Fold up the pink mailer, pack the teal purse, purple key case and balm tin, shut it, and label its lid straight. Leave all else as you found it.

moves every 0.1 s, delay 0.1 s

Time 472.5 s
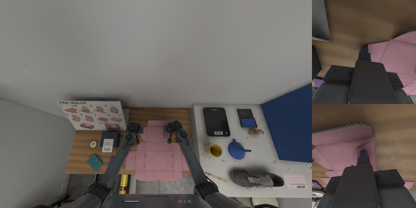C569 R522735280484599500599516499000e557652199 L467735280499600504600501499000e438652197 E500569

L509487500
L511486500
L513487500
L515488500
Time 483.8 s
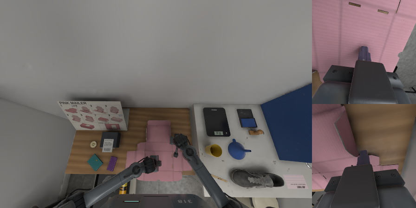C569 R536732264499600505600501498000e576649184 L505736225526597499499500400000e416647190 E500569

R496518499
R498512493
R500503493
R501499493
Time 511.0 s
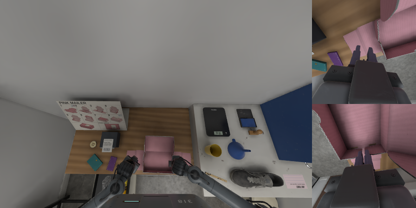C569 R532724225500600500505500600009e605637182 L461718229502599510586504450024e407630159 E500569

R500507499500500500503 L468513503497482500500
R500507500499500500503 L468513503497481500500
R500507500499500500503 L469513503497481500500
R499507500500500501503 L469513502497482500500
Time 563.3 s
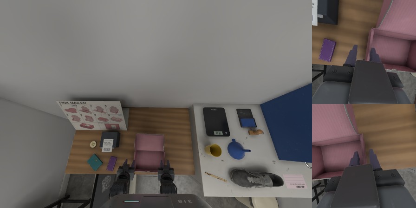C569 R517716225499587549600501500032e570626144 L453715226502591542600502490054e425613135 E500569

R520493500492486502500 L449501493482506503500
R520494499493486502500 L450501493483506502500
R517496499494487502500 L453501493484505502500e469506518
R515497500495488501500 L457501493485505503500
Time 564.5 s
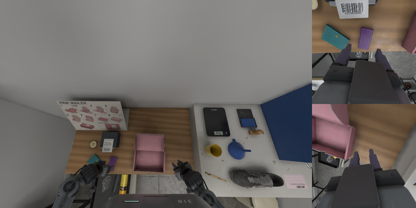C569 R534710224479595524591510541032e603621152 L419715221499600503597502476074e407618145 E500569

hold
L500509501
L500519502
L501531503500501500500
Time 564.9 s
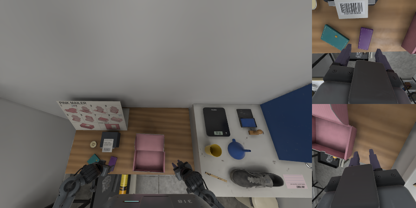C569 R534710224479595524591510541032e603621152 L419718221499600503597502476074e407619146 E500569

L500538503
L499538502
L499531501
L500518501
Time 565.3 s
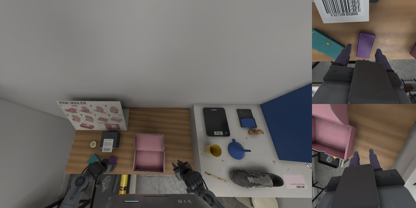C569 R534710224479595524591510541032e603621152 L419734222499600503597502475074e406625152 E500569

hold
hold
L500499500500500500470
L500500500
hold
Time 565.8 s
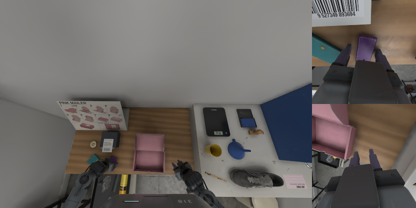C569 R534710224479595524591510541032e603621152 L419736223499600503597502475074e406625153 E500569

hold
hold
hold
hold
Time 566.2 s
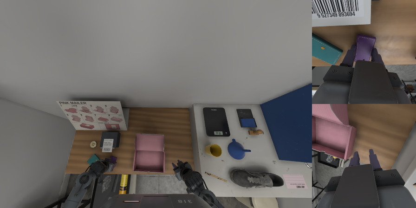C569 R534710224479595524591510541032e603621152 L419736222499600503597502475049e406625153 E500569

hold
L500499500500500500494
L500494500
L500487499
L502478499
L507471499
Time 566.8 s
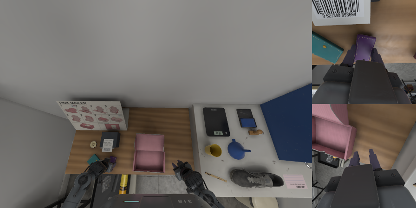C569 R534710224479595524591510541032e603621152 L419732222499600503597502475049e406623150 E500569

L518469501500499500500
L531472502500498500500
L541477503500497500500
L545481504500496500500e496502504
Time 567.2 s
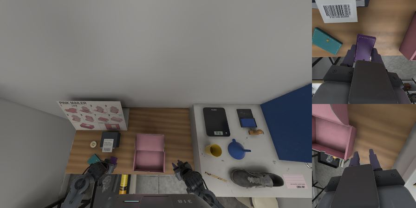C569 R534710224479595524591510541032e603621152 L429719223499600503597502477049e409621146 E500569

L546486505500497500500e483506516
L545490506500497500500e475511528
L545494505500497499500e473516539
L545498504500497499500e477521548
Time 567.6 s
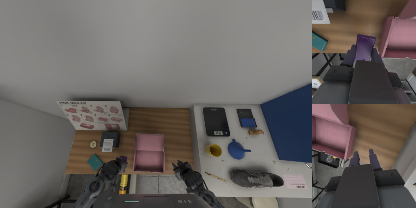C569 R534710224479595524591510541032e603621152 L449714225499600503598502483049e398625159 E500569

L546501502500497499500e487525553
L549501500500497499500
L549501499499497500500
L548501499499498500500
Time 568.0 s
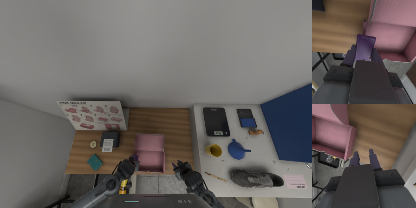C569 R534710224479595525591510541032e603621152 L469714226498600503599502488049e396637184 E500569

L550501498500498499500
L549501498500497499500
L548500499499497499500
L545500499499497499500
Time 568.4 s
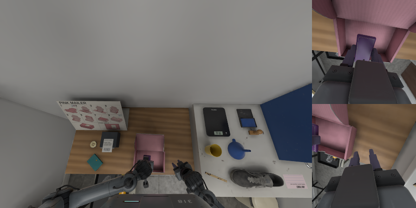C569 R534710224479595525591510541032e603621152 L490714226499600503600502492049e409646199 E500569

L528500499
hold
L499500500
hold
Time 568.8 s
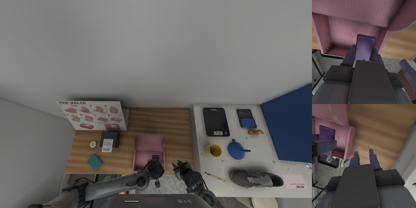C569 R534710224479595524591510541032e603621152 L500714226499600503600501494049e415648201 E500569

hold
hold
hold
L500499500
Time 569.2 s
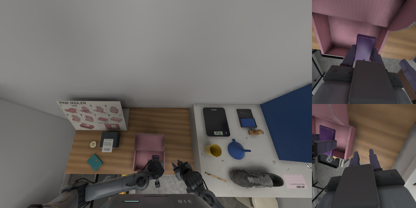C569 R534710224479595524591510541032e603621152 L500714226499600503600501494049e415648201 E500569

hold
hold
hold
L500509501
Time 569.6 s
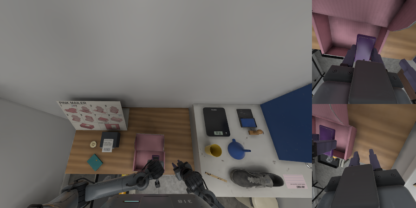C569 R534710224479595524591510541032e603621152 L500714226499600503600501494049e415648201 E500569

L500520502
L500533503
L500542504
L500540504
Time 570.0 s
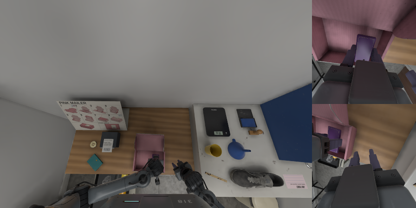C569 R534710224479595524591510541032e603621152 L500728227499600502600501494049e420649195 E500569

L499530502501500500512
L499516501
hold
hold
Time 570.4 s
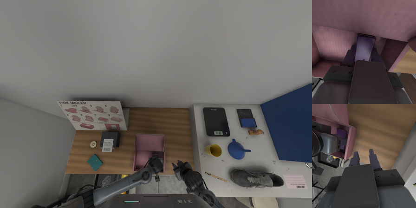C569 R534710224479595524591510541032e603621152 L500736227499600503600502494061e423650194 E500569

hold
hold
L500498500
L500492500
L500483500
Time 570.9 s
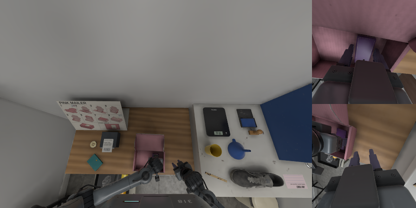C569 R534710224479595524591510541032e603621152 L500735228499600503600501494061e422649194 E500569

L500468499
L499457498500500500530
L492457498500498500500
L482465499499496500500
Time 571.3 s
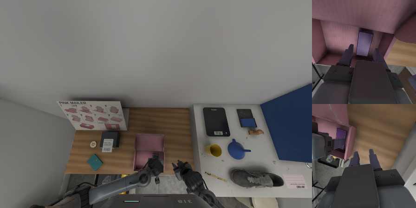C569 R534710224479595524591510541032e603621152 L500720227499600503600501495061e415648199 E500569

L466480499499492500500
L453494497500489500500
L446500497500488500500
L446501498500487500500
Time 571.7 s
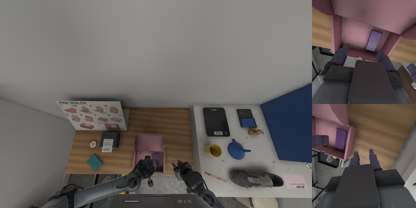C569 R534710224479595524591510541032e603621152 L483713226499600503600500508091e401641189 E500569

L448502499500487500500
L450502500501488500500
L452501499501489500500
L452501500501490500500e537475438
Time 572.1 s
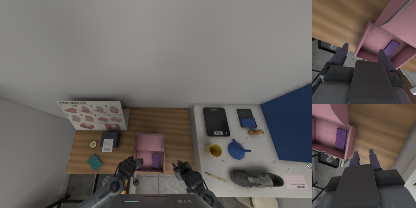C569 R534710224479595524591510541032e603621152 L461713226500600503597500526091e404629160 E500569

L451502500500489501500e554479446
L449502500500488501500e563486461
L448502499501488500500e562495479
L445501498501488500500e567507498
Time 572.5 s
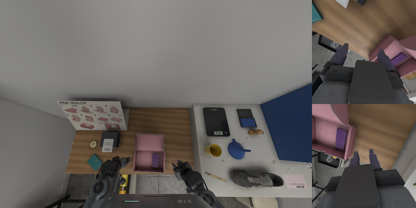C569 R534710224479595524591510541032e602621152 L439714226499600503591499542091e430623142 E500569

L443500498500488501500e570519519
L446501497499488500500e547528534
L446501497499488500500e508530537
L443500498500488500500e485528535
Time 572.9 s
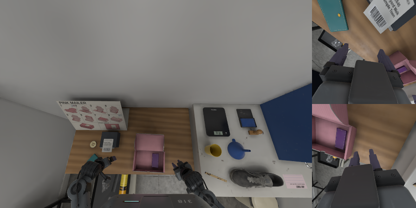C569 R534710224479595525591509541032e602621152 L415715225499600503581499558091e450634153 E500569

L444501498500487500500e467521526
L446501499500487500500e447509512
L453500499500490500500e446500503
L475499499499495500500e470497501
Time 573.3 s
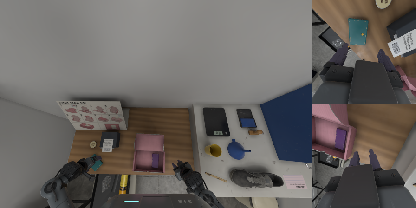C569 R534710224479595525591510541032e603621152 L391714224499600503569498573091e431639160 E500569

Le492499500
L503501501500500500500
hold
L499503500
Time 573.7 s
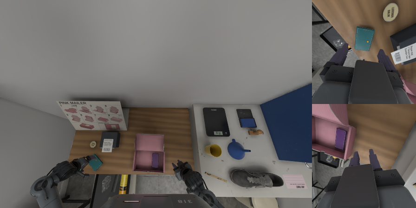C569 R534710224479595525591510541032e603621152 L387715224499600503567499575091e429639160 E500569

L501511500
L502522501
L502533502
L501539502
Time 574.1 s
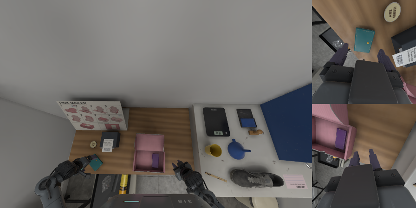C569 R534710224479595524591510541032e603621152 L388722225499600503567499575091e430638160 E500569

L500537501
L500527500
L500513501
hold
